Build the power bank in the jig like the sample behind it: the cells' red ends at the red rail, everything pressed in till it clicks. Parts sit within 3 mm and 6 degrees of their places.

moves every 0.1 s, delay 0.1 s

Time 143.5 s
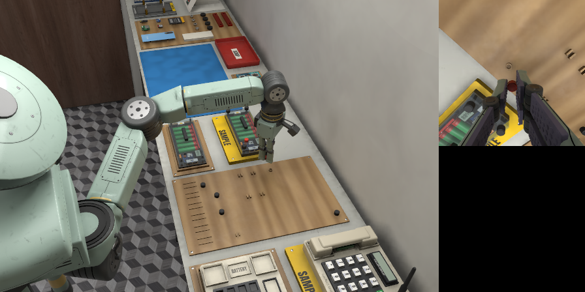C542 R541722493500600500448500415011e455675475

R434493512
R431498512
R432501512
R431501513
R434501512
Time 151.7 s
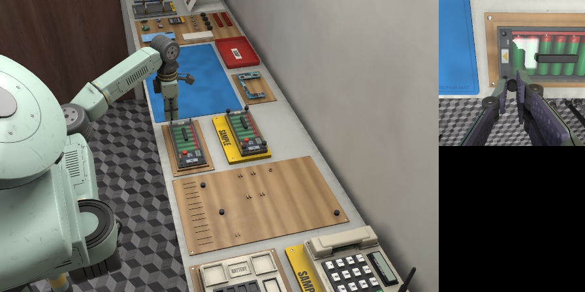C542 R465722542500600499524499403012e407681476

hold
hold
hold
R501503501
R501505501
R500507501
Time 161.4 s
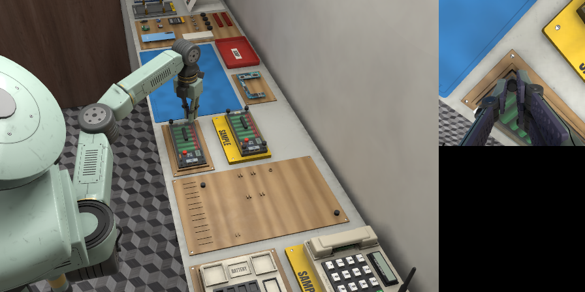C542 R481728548501600500585500448012e424684480

R500500501500500500510
R500500501500500500509
hold
hold
R500498499
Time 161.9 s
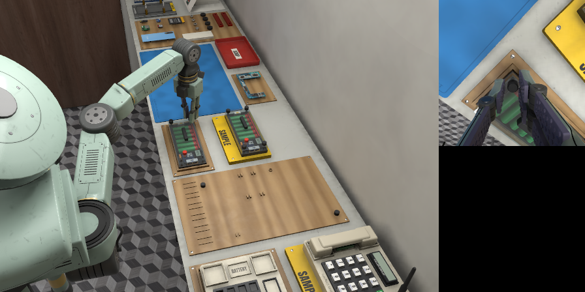C542 R481728548500600500585500448021e425684480

R501488498
R504478496
R517476485500499500500
R531482472500499500506
R542491461500498501500
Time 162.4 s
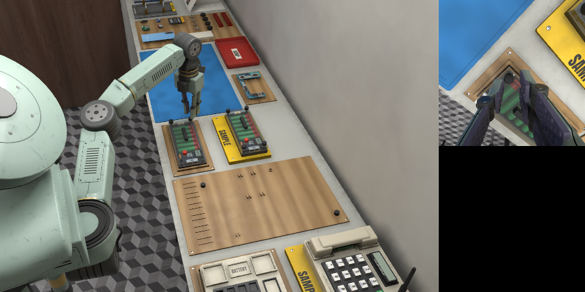C542 R483721546500600500586499448021e426680479

R548496456500497501500
R551499453500495500500
R552500452500494499500
R550500453499494499500
R552500452499493500500
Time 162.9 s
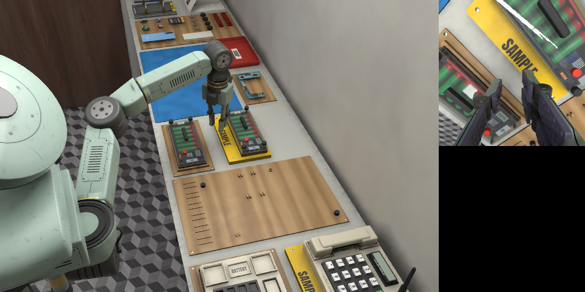C542 R507718524500600501589501454027e431677478

R552500453500491500500
R550500454500491500500
R550500453499490499500
R552500452499489499500
R552500452500488500500
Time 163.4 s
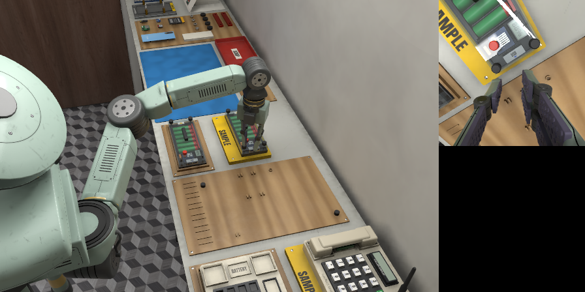C542 R533718500500600500595500468027e447675476

R551500453500489500500
R550500454500490500500
R551500453500491499500
R550500453500492499500
R550500453500493499500
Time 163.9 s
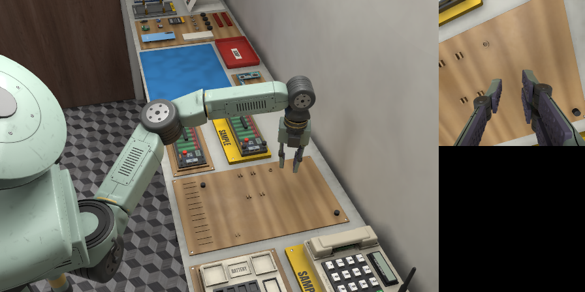C542 R559718475499600500599501486027e471673468

R549501455500495500500
R548504456500496500500
R542510461500496499500
R532516470500497499500
R520519483
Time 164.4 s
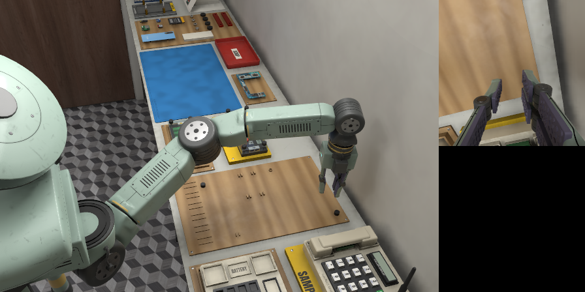C542 R583720452499600500600501496027e495676452

R510520492
R503513498
hold
hold
hold
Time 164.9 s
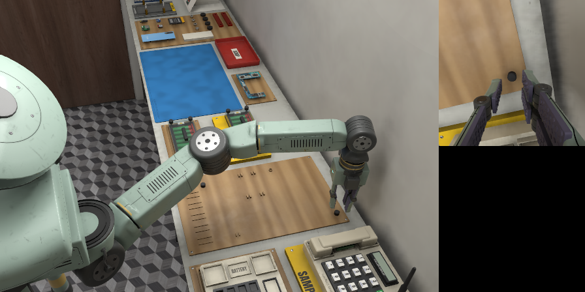C542 R589727447500600500600500497027e499679448

R499507501
R500515501500499500500
R500519501
R500517500
R500511500
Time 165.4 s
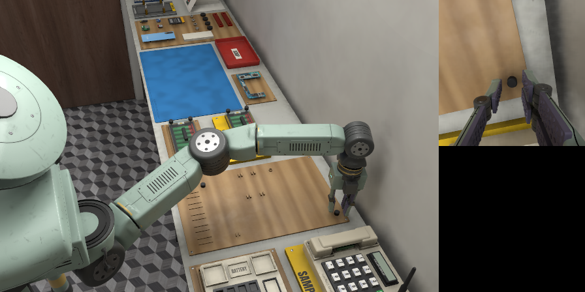C542 R589733448500600500600500498027e499682450

R500506500500500500473
hold
hold
hold
hold
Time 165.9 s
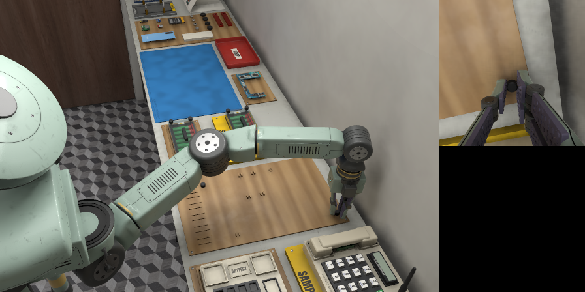C542 R588735448500600500600500498013e499683450

hold
hold
hold
R500499500
R500491500
